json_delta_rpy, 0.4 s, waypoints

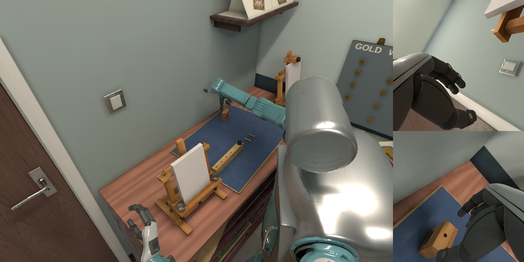R 391 -746 902, 0 0 -100, -38 -92 0, 44, tips 15 7 124, 15 87 125, 6 44 74. L 564 110 1039, 88 -47 4, 25 40 -88, 40, tips 15 -19 124, 24 -74 125, 6 -75 125. Base. Camera 240 431 1696, 22 -74 -64, -97 -24 -6

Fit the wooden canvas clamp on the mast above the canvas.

{"right": {"position": {"x": -0.9, "y": 0.3, "z": -48.4}, "thumb": {"thumb_x": -0.4, "thumb_y": -0.3, "thumb_z": -0.1}, "middle": {"middle_x": 0.0, "middle_y": 0.0, "middle_z": 0.1}}, "left": {"position": {"x": -0.1, "y": -0.1, "z": -0.1}, "thumb": {"thumb_x": 0.4, "thumb_y": -0.4, "thumb_z": -0.1}, "middle": {"middle_x": 0.0, "middle_y": 0.6, "middle_z": -0.8}}, "base": {"forward": -0.2, "left": 0.0, "turn_left": 0.0}}
